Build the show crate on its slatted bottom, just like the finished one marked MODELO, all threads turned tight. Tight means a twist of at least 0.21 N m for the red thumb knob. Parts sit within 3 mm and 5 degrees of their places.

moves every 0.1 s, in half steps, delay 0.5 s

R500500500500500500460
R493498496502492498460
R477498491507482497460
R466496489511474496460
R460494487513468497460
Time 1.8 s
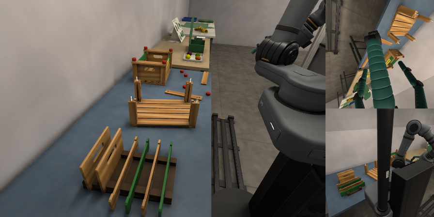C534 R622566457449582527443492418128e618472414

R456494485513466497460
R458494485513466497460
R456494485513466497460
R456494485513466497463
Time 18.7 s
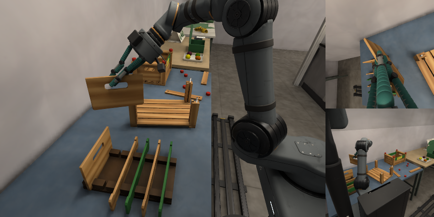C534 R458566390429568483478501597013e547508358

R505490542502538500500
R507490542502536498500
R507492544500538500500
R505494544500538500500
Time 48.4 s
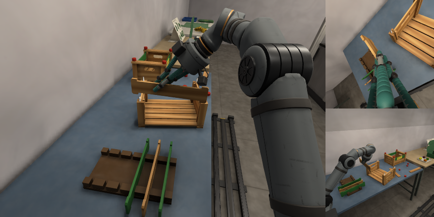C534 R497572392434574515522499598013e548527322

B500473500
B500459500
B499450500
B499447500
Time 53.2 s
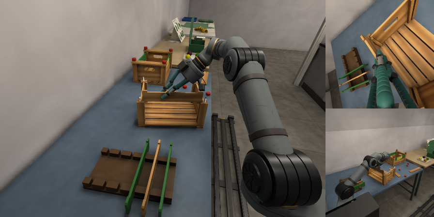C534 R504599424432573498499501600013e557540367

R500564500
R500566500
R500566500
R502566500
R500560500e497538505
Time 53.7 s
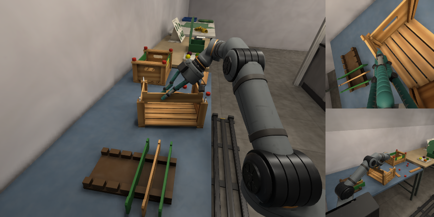C534 R504604424432573498499501600013e557542367

R500552500
R500540500
R500526500
R500514498
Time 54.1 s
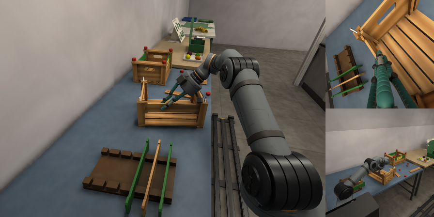C534 R504616424432573498499501600013e556548369

hold
hold
hold
R500504500498500500517
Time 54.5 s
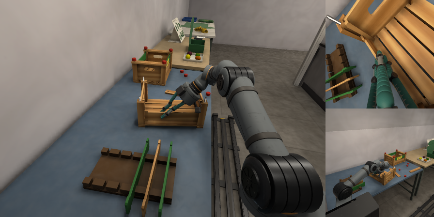C534 R504628424432573498499501600013e556555370

hold
hold
hold
hold
hold
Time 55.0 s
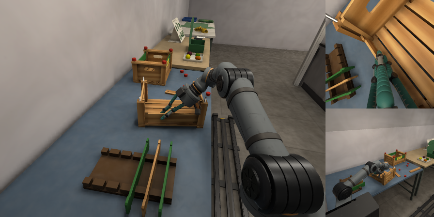C534 R504629424431573498499501600013e556556370

R500484500500500500509
R500458500498500500500
R500436490490504498500
R496426472478510497500
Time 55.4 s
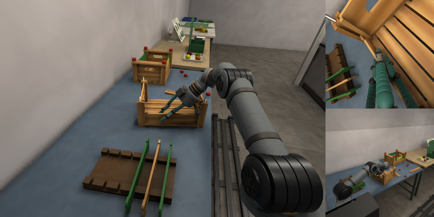C534 R504630424432573498499502600031e556556370

R491440447468514497500
R483468417464514496500
R479488397464512494500
R476498391465512492500
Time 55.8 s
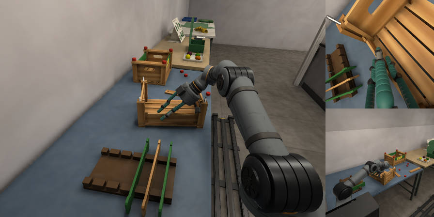C534 R504625424432573498499502600040e556553370

R478500393465514491500
R478500393465514491500
R478500391466514489500
R478500391464514486500
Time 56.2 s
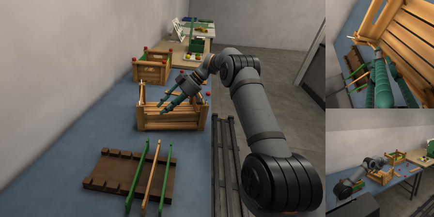C534 R502613411433574488510525596040e553541362

R478500391466512485500
R478500385465512484500e474484447
R478498383465514482500
R478498383465514482500
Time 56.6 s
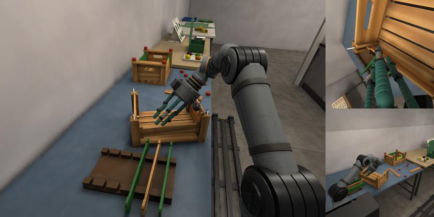C534 R499613392436574480522543588040e550535353

R477498387467514483500
R478502391470514479500
R482502410476512480500
R489500438483510486500
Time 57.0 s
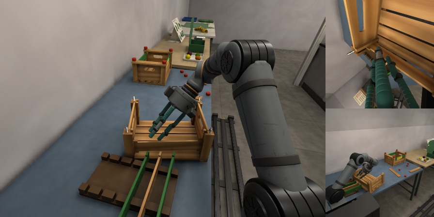C534 R495613371441575470536558573040e546530342

R495500464490506492500
R499500484
hold
hold
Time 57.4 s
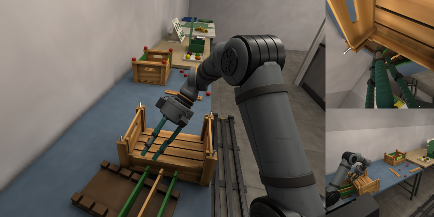C534 R491613347448575460552566554040e541525330

hold
B500498500
B500491500
B500480500
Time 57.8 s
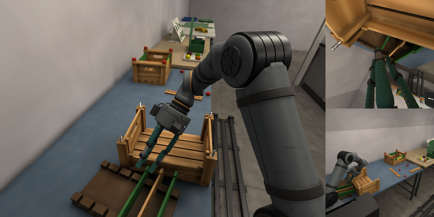C534 R489613338451575456560566546039e539523325

B500469500
B500460499
B499452499
B499445499
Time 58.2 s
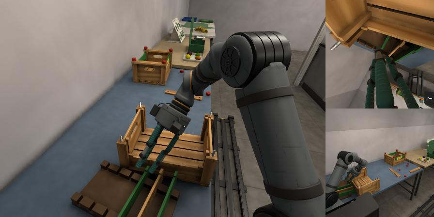C534 R490613338451575456560566546039e539523325

B500440500
B500436500
B500434499
R500500500 B500433499
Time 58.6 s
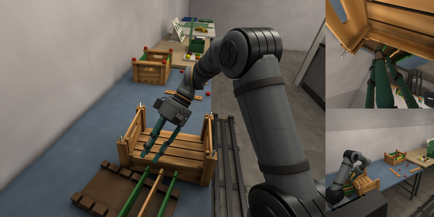C534 R492613350451575456560566546039e542523337

B500435499
B500438499
B499443500
B499450500
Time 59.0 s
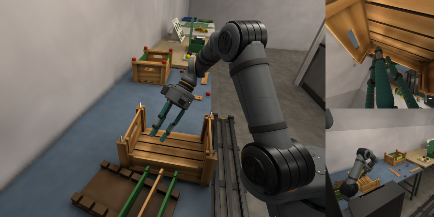C534 R499613380451575456560566546039e550523370

B501457500
B501466499
B499475499
B499485500
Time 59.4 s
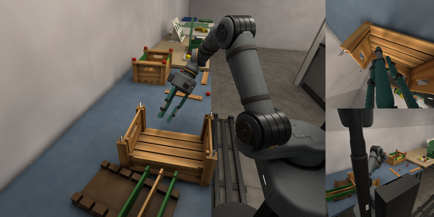C534 R506613408451575456560566546039e556523397

hold
hold
hold
hold
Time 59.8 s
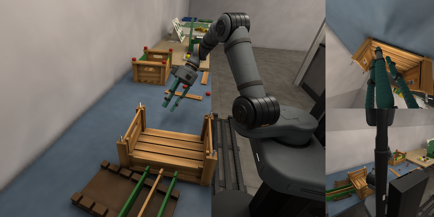C534 R510613426451575456560566545039e560523413

hold
hold
hold
hold
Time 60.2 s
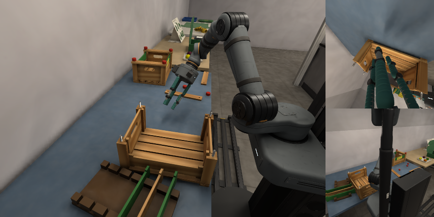C534 R510613427451575456560566546039e560523414

R495500474495504495500
R491500447488508487500
R486500423483512482500
R484500411482514478500
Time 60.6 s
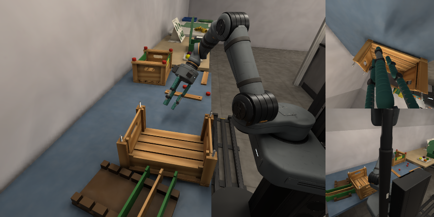C534 R510613427451575456560566546039e560523414

R484500404481514475500
R482500400481514475500
R481500400481516473500
R481500400483516474500
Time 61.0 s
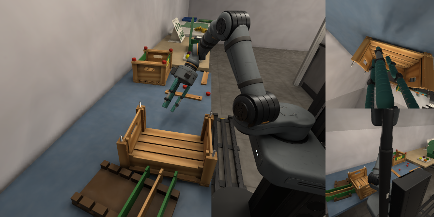C534 R509613417454575453567564537039e558521409

R482500400485514472500
R482498402485514472500
R482498400485516472500
R482500400488516471500
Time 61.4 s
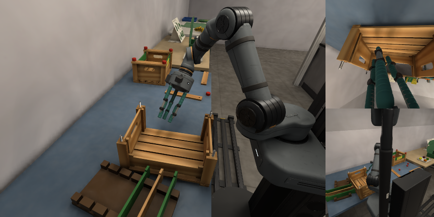C534 R506613398462576448581555522039e555518399

R482500400490516471500
R482500400490516471500
R482500402492516472500
R483504408494516472500
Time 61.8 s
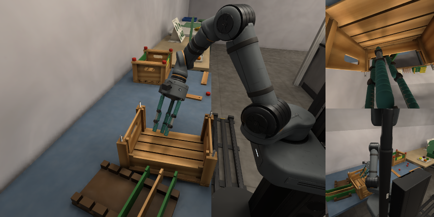C534 R501613373473577442593535504039e550516384

R488518432494512478500
R493528458497508487500e482520480
R496520481
R499506494500502500500
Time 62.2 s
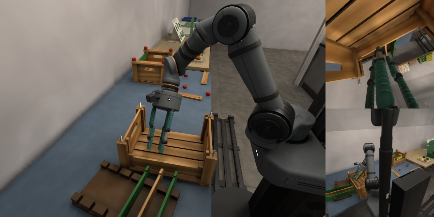C534 R498613354483578440598516493039e547516375

hold
hold
hold
hold
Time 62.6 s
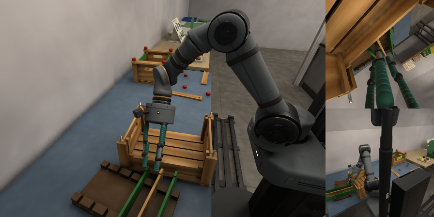C534 R496617340490578439599501485039e541519367

R500488498500510500500
R501476496500520500500
R501472494500522500500
R501476494500520500500
hold
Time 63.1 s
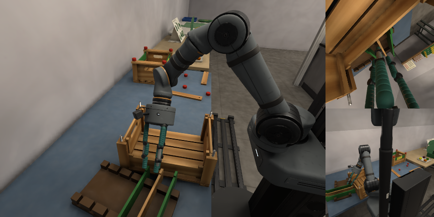C534 R496617341489578439599501484039e542519367

R500496500
hold
hold
B500501500
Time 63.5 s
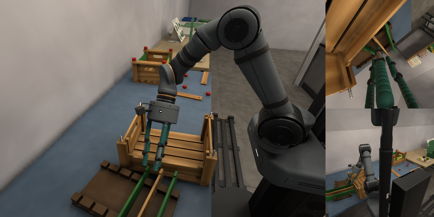C534 R496613340482578440596501473040e547515364

B500509500
B500524500
B500540500
B500550500
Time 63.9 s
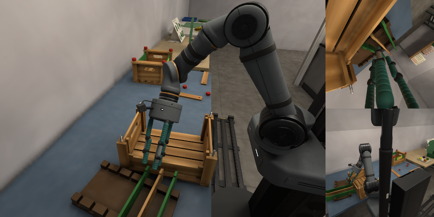C534 R496612340479578441595501468039e549514363

B500552500
B500548500
B501538500
B501523500
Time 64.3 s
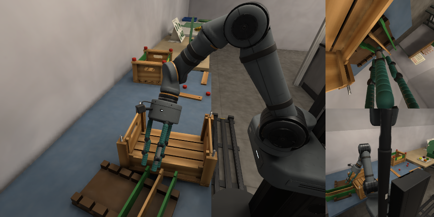C534 R495611336479578441595501468039e548514359

hold
hold
hold
hold
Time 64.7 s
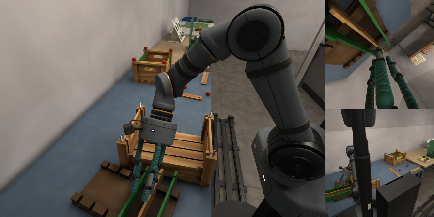C534 R490612314480578441595501469039e543514337

hold
hold
hold
hold
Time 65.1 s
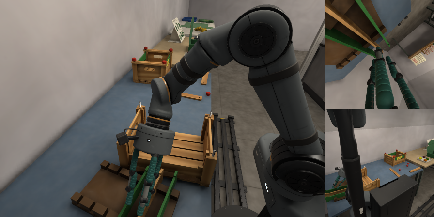C534 R489611309479578441595501469040e542514332

R501506496500506500500
R504512493500512500500
R505518495500510500500
R504522499500506500500
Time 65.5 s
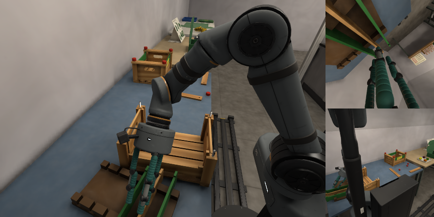C534 R489612308480578441595501469039e542514332

R502516502
R500506500
hold
hold
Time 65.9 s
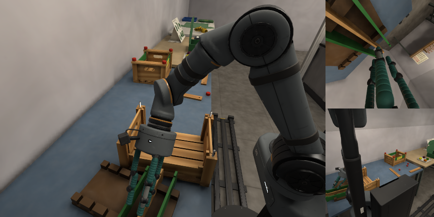C534 R489613308477578442593501464039e543514331

R497524493498502500500
R495548487497504497500
R493556484
R492552488
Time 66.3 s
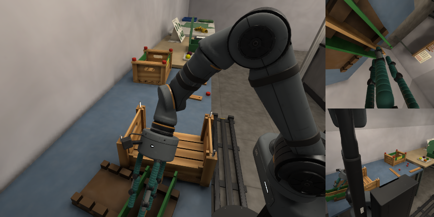C534 R489616307475578443592501462039e542515331

R496546489
R496536491
R497520495
hold
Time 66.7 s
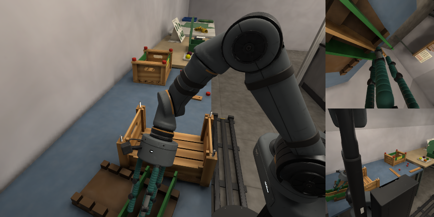C534 R488623305476577442592499460039e537520332

R493508494500500502460
hold
R495504495
hold
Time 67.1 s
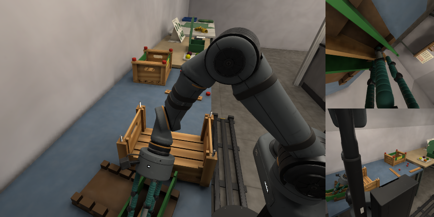C534 R488631304476578442592499461039e533524333

hold
hold
hold
hold
